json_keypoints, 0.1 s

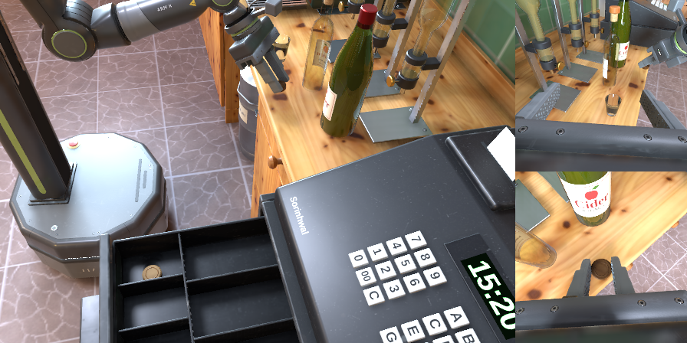R 589 -280 75, 54 -32 -78, -50 -86 0, 27. L 603 5 173, 46 -83 -31, -88 -47 -7, 110. Camera 444 -969 631, 10 63 -77, 99 -10 5
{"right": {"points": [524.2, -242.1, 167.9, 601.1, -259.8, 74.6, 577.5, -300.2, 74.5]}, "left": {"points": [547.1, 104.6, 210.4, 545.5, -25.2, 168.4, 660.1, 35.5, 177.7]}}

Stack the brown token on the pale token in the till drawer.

{"right": {"points": [512.7, -256.7, 170.0, 582.1, -290.2, 77.5, 570.9, -307.2, 77.5]}, "left": {"points": [547.1, 105.1, 210.2, 545.6, -24.8, 168.3, 660.2, 35.9, 177.7]}}
